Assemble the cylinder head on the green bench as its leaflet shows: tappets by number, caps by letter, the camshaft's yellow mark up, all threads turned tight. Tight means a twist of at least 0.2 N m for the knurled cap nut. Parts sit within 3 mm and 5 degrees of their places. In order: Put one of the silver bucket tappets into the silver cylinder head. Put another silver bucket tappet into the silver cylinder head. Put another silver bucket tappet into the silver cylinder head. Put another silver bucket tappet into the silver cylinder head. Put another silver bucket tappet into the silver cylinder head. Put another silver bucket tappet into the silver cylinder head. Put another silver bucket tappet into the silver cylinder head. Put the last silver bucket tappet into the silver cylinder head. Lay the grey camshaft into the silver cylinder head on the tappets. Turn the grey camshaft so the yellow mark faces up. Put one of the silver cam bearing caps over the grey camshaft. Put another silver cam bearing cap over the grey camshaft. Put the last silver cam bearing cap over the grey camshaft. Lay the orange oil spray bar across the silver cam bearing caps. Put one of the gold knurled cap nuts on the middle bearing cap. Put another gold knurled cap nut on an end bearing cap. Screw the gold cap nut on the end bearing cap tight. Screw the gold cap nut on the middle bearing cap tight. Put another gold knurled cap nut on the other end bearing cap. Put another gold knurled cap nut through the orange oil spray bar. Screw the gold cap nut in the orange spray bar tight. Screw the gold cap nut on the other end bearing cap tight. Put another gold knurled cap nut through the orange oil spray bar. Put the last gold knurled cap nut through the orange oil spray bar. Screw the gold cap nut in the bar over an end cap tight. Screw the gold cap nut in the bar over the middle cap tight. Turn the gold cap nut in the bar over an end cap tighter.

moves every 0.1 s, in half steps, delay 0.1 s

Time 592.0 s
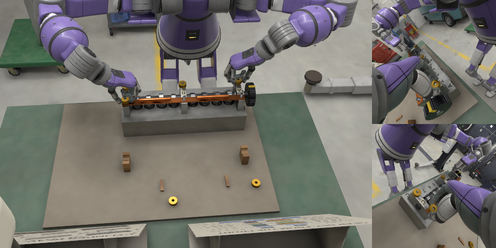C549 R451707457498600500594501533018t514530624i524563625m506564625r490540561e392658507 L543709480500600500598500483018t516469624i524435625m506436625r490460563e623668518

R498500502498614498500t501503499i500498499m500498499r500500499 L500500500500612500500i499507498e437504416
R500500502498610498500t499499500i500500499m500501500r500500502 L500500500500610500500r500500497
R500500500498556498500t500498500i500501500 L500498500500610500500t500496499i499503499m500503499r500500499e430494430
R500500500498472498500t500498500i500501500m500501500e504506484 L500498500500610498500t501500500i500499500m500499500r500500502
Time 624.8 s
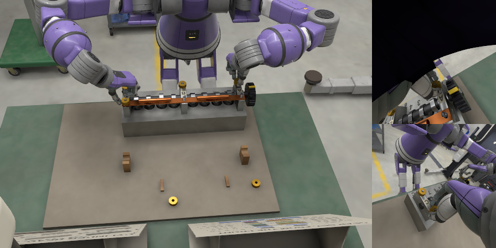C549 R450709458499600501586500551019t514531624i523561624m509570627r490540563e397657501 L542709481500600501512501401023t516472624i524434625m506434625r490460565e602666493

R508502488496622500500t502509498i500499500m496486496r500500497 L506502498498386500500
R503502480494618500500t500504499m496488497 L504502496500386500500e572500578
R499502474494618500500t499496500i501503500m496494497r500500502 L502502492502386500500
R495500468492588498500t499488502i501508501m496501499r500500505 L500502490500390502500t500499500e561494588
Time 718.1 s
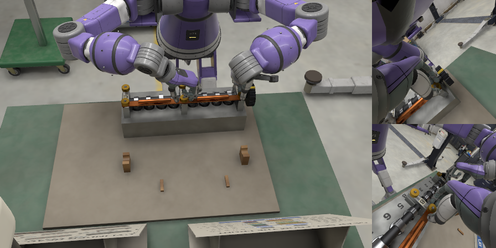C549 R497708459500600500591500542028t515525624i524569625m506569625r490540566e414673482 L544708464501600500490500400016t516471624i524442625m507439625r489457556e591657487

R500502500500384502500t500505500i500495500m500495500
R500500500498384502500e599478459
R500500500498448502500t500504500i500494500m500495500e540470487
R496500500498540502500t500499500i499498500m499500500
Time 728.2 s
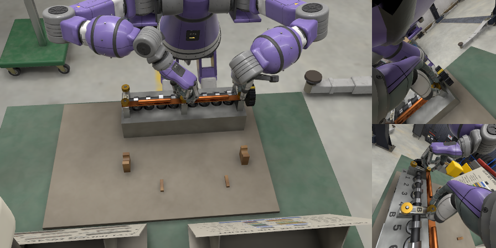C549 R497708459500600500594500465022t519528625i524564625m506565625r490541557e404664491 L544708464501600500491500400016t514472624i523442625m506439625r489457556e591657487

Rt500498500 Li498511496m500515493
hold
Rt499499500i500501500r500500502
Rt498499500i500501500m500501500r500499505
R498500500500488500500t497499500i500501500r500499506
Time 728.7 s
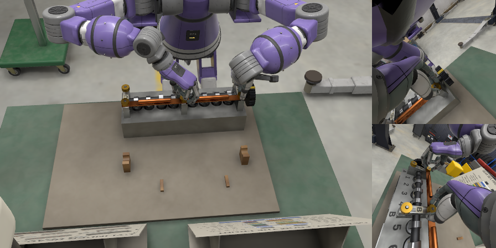C549 R497708459500600500594500465026t519526625i524567625m507567625r490541557e404664491 L544708464501600500490500400016t514472624i523442625m508439625r489457556e591657487

R498500500500464500500i500501500m500501500r500499506 Lt497472489i498512495m498514493
R498500500500446500500m500501500
R498498500500440500500t498500499
R498498500500452500500r500500501 Lt498471489m499515493
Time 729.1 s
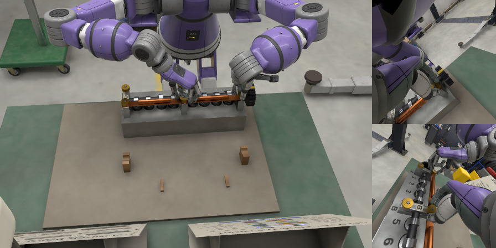C549 R497708459500600500599500486028t516525625i524568625m507568625r490540565e405666489 L544708464501600500491500400016t514472624i523442625m507439625r489457556e591657487

R498500500500474500500t499500500 Lt498470488i498512495m499516492
hold
hold
Rt500505500i500495500m500495500
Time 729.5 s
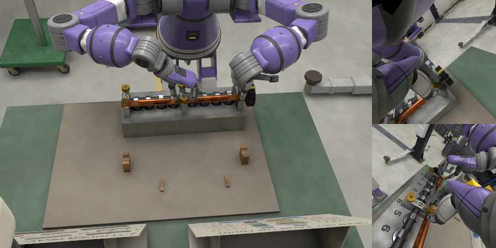C549 R497708459500600500600500508029t515525624i524568625m507569625r490540566e408668487 L544708464501600500490500400016t515472624i524443625m507439625r489457556e591657487

Ri500490500m500490500
Rt500505500i500496500m500495500
Rt500499500m500495500
R496500500t501512496i499495498m499495497r500500499
Rt502524492i498488496m499490495r500500497
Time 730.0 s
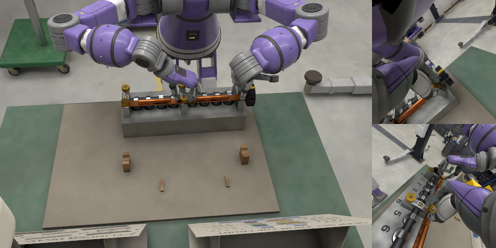C549 R497708459500600500600500508021t515528625i524564625m507563626r490540566e408668487 L544708464501600500491500400016t515472624i524443625m507439625r489457556e591657487

Rt502524492i498488496m499490495
Ri498488496m500489495r500500497
R498498500500510500500r500500497 Lt499470488
R498498500500524500500
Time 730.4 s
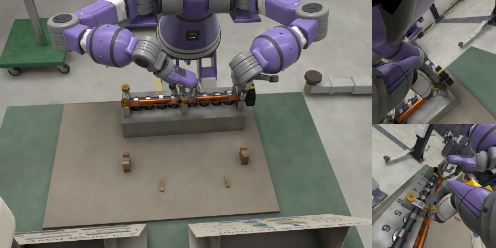C549 R497708459500600500600500508017t515530624i524563625m506562625r490540562e408668487 L544708464501600500491500400016t515472624i524443625m507439625r489457556e591657487

R498498500500536500500t503522492r500501497e486484514
R498498500500540500500
R498498500500540498500r500501497
R498498502500540498500
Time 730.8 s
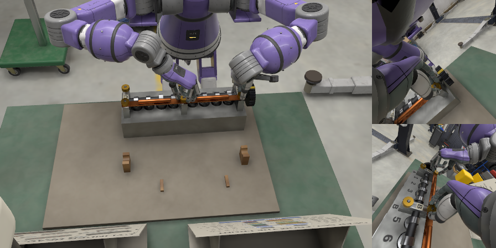C549 R497708459499600500598501483017t515530624i524562625m507562625r490541559e405666489 L544708464501600500490500400016t515472624i524443625m507439625r489457556e591657487

R498498502500540500500
R500498502500540500500r500501499
R500498500500540500500e500482502
R500498502498540500500t503525491i497487496m499488495r500501499
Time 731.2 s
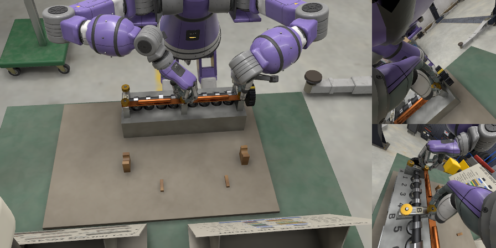C549 R497708459500600500590500456017t514530624i524562625m507562625r490542557e404664491 L544708464501600500490501400016t515471624i524443625m507439625r489457556e591657487

R500498502498532500500t504524491i498488496r500501499
R498498500500518500500
Rt505527489i498486495m499487494
Rt504526490i497487495
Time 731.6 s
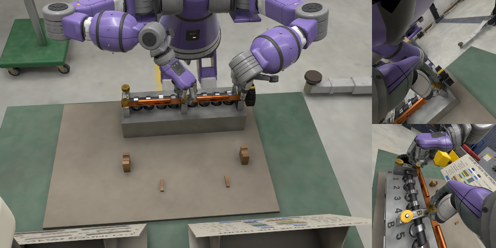C549 R497708459500600500580500440017t514530624i524562625m506562625r490543556e404661491 L544708464501600500490500400016t515472624i524443625m507439625r489457556e591657487

Rt504527489
Rt502514496i499493498m500493497
Rt501500500i501500500m501500500
Rt500499500i501501500m500501500
Rt500499500i500502500m500502500
Rt500499500i500502500m500502500
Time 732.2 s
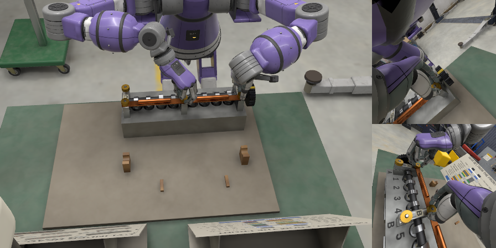C549 R497708459500600500580500440020t515528624i525564625m506563625r490543556e404661491 L544708464501600500490500400016t515472624i524443625m507439625r489457556e591657487

Rt500498500i500503500m500503500
Rt500496500i500504500m500504500r500499504 Lt500470488
Rt500497500i499503500r500499505
Rt500499500i499502500m500502500r500499505
Rm500501500r500499505
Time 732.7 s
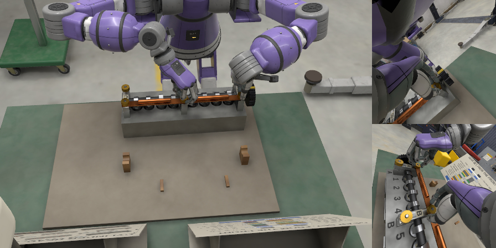C549 R497708459500600500580500440028t514524624i524568625m506568625r490542560e404661491 L544708464501600500490500400016t516471624i524443625m507439625r489457556e591657487

R498502500500478500500r500499505
R498502500500442500500r500499504
R498502498500414500500
R498502498500398498500e521544473
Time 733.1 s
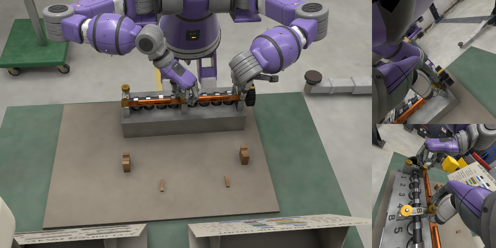C549 R497708459499600500593501463029t515525624i524569625m506569625r490541565e404663491 L544708464501600500490500400016t516471624i524443625m507439625r489457556e591657487

R498502498500392500500r500500501
R498502498502384500500
R500500498500384500500
R500500500500384500500e588510443
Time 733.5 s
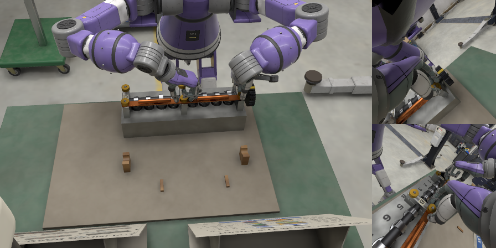C549 R497708459500600500592500539029t515525624i524569625m506569625r490540566e411671484 L544708464501600500490500400016t516471624i524442625m507439625r489457556e591657487

R500500500500384500500t500503500i500497500m500497500e595492449
R500502500500384502500t500505500i500495500m500495500
R500502500500400502500i500495500m500495500e587490465
R498502500500474502500t500505500i499500500m500495500
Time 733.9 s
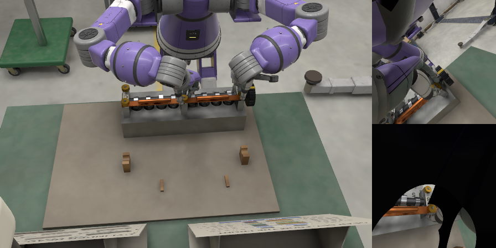C549 R498708459501600500535499594022t515528624i524566626m506565625r490540566e429671474 L544708464501600500490500400016t516471624i524442625m507439625r489457556e591657487

R496500500498558504500t500502499i500498499m500499499
R492500500498606502500t501506498i499496499m500499499r500500498e411496539 Lt500469487
R494500500500618500500t502509497i499493498m500497498r500500497e399494551
R496500500500620500500t502510497m500495498
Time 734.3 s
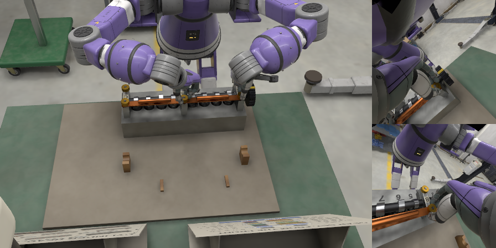C549 R497708459500600500568500573019t514530624i524565625m506564625r490541565e425671475 L544708464501600500490500400016t516471624i524442625m507439625r489457556e591657487

R496500502500618500500t503509498r500500497e416484559
R496500502500616500500r500500497
R498498500498610498500t507509498
R500500500500588498500m499494498r500500497e467474533
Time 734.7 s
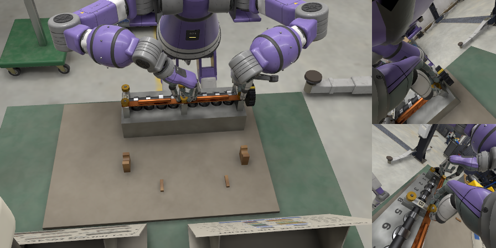C549 R497708459499600500600501501017t512531623i524564625m507563624r490541561e408668486 L544708464501600500490500400016t516471624i524442625m507439625r489457556e591657487

R500500504498558496500
R500498504498530498500t508510498m500497499r500501497
hold
hold
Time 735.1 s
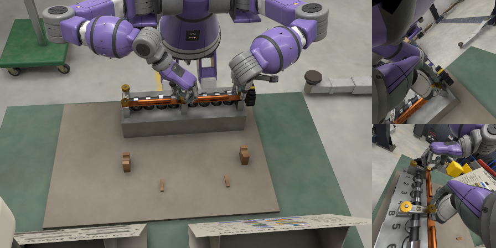C549 R497708459500600500594500465017t511531624i524564625m506562624r490541558e404664491 L544708464501600500490501400016t516471624i524442625m507439625r489457556e591657487

Rt509510497r500501498
Rt508509498
Rt503504500i500498500m500499500r500501500
Rt500499500i500501500m500501500r500499501
Rt500499500i500501500
Rt501498500i500502500m500502500
Rt501498500i500503500m500502500
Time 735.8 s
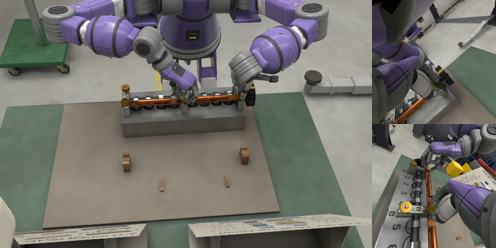C549 R497708459500600500594500465020t510529624i524565625m506563625r490542557e404664491 L544708464501600500490500400016t516471624i524442625m507439625r489457556e591657487

Rt501498500m500503500
Ri500501500
Rt501498500m500502500r500500502
Rt503499500m500502500r500499505
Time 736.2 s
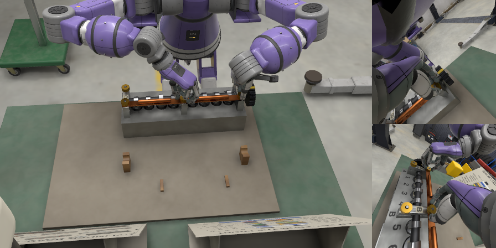C549 R497708459500600500594500465025t511526624i524568625m506566625r490541557e404664491 L544708464501600500490500400016t516471624i524442625m507439625r489457556e591657487

Ri500501500r500499506
R498500500500482500500t503499500m500502500r500499506
R498500500500458500500
R498500500502442500500
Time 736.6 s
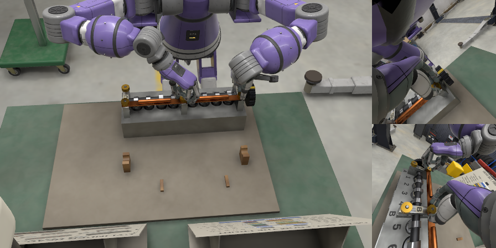C549 R497708459500600499595500469028t514525624i524568625m506568625r490540563e404664491 L544708464501600500490500400016t516471624i524442625m507439625r489457556e591657487

R498498500500440500500r500500501e521510479
R498498500500458500500
hold
hold
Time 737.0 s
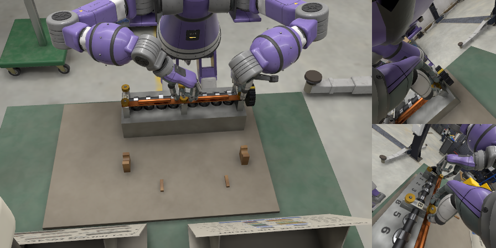C549 R497708459500600500600500506029t515525624i524569625m506569625r490540566e407666487 L544708464501600500490500400016t516471624i524442625m507439625r489457556e591657487

R498500500500500500500t500501500i500499500
Rt500506500i500494500m500494500
Rm500495500
Rt501510498i499496499m500496499r500500499
Rt502521493i498491497m499492497r500500497
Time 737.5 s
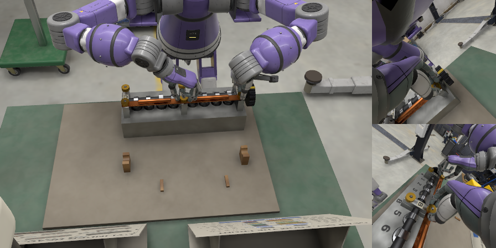C549 R497708459500600500600500508021t515528624i524565625m506565625r490540566e408667487 L544708464501600500490500400016t516471624i524442625m507439625r489457556e591657487

Rt504531487i498485494m499487494
Rr500500497
R500498502500512500500t504530488i498484495m500487495r500500497
R500498502500528500500
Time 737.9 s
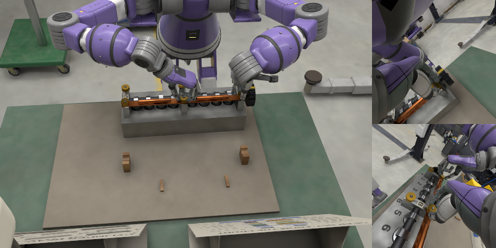C549 R497708459500600500600500508016t514532623i524564624m506562624r490540563e407667487 L544708464501600500490500400016t516471624i524442625m507439625r489457556e591657487

R500498502500538500500r500501497
R500500502500542500500t506530487r500501497
R500500500500540500500t507527489i497487495m499489495
R500500500498540500500t508522492i498490496m499491496r500501498
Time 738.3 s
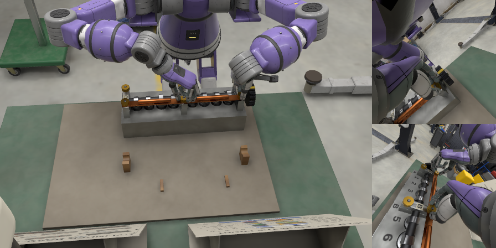C549 R497708459500600500599501484016t511531623i524562625m507563624r490541559e405665490 L544708464501600500490500400016t516471624i524442625m507439625r489457556e591657487

R500500500498542500500t510524491i497489496m499490495r500501498e492480508
R500498500500542498500t511527489i497488496m500489495
R500498500500540498500t512530487i497486495m500488495r500501499
R500498500500538500500
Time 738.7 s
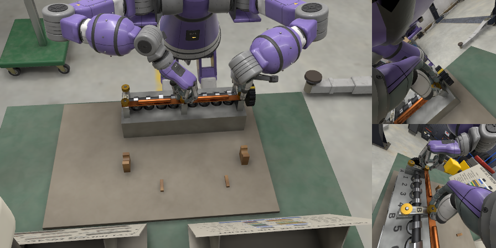C549 R497708459500600500590500457015t509532623i524562625m506562624r490542556e404662492 L544708464501600500490500400016t516471624i524442625m507439625r489457556e591657487

R500498502500528500500t513530487
Rt514530487r500501500
hold
Rt517530487m499487494
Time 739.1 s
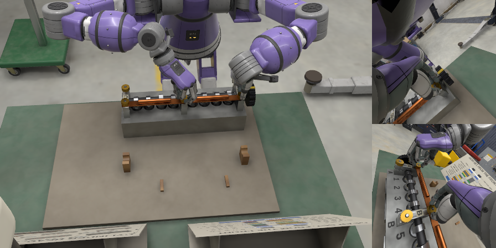C549 R497708459500600500580500440015t508532623i524562625m507562624r490543556e404661492 L544708464501600500490500400016t516471624i524442625m507439625r489457556e591657487

Rt514526490i497488496m499489495 Lt499474490i498511496m499515493
Rt507511497i499495498m499495498 Lt499489497i499504499m499506498
Rt499500500i500501500m500501500 Lt500501500i500499500m499500500
Rt500499500 Lm500499500
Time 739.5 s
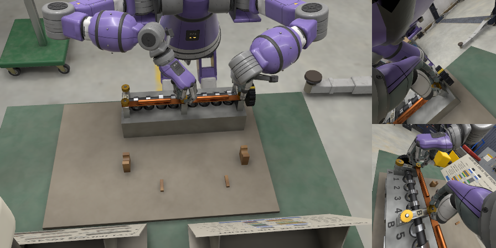C549 R497708460501600500580500441015t508532623i524562625m506563624r490543556e404661492 L544708464501600500490500400016t516471624i525442625m507439625r489457556e591657487

Rt501499500i500502500m501502500 Lt499501500i500498500m500498500
Rt501499500i500502500m500502500 Lt499501500i499498500m500498500
Rt501497500i500504500m500504500 Lt499503500i499496500m500495500
Rt501496500 Lt498504500i500492500m500495500r500502505
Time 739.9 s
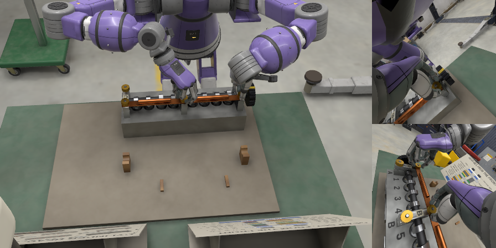C549 R497708460500600500580500440020t507529623i524564625m507565624r490543556e404661492 L543708464501600500490500401022t517474624i525438625m507436625r489457556e590657487

Rm500501500r500499501 Li499492500r501501505
Rt504498500r500498504 Lt499500500i500496500r501501505
R500500498500498500500t505499501m500500501r500497507 L500500500500498500500t500498500r500501505
R500502500500470502500t505499501i499501501m500501501r500498507 L500500500500468500500i500501500r500501505e516496510
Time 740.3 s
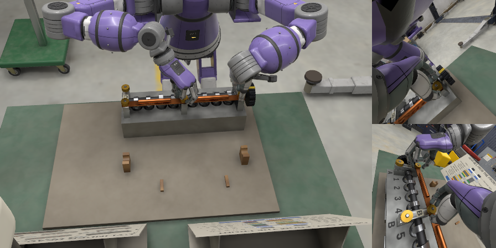C549 R497708460500600500580500440027t509526623i524568625m507568624r490542557e404661491 L543708464501600500490500400032t515478624i524430625m507431625r490459561e590657487

R498502500500434502500t503500501r500499505 L502500500500432500500
R500500498500410500500t502500500r500500503 L502500498500410500500
R500502498500404498500r500500502 L502502498500404500500r500500501
R500498498500428498500t501500500 L502498500500428502500
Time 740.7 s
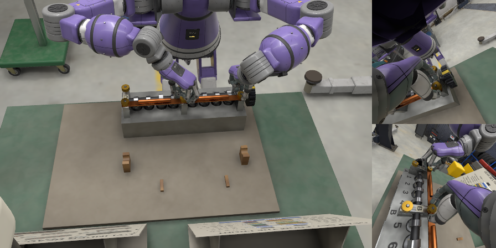C549 R497708460499600500597501476028t514525624i524569626m507568625r490540565e405663491 L543708464501600500530500405029t515476624i524431625m507431625r490460565e597657491

R500498500500466498500e514510486 L502498500500466502500e525490521
R500500500500492500500
Ri500498500m500499500 Li500501500m499501500
R500498500t500506500i500494500m500495500 Lt500494500i500505500m499505500
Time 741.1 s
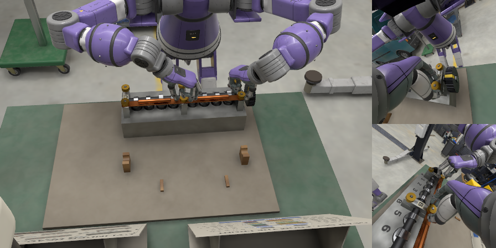C549 R497708459500600500600500508028t515525624i523569626m507568625r490540566e407666487 L544708464500600501559500419029t515476624i524431625m507431625r490460566e603657495

Rt500510500i500494500 Lt500490500i500505500m500505500
Rt500504500i500494500m500495500 Li500505500m500505500
Ri500497499m499498499 Lt500502500i500505500m500505500
Rt502513496i499491497m499493497r500500499 Lt500497499i500501500m500502499
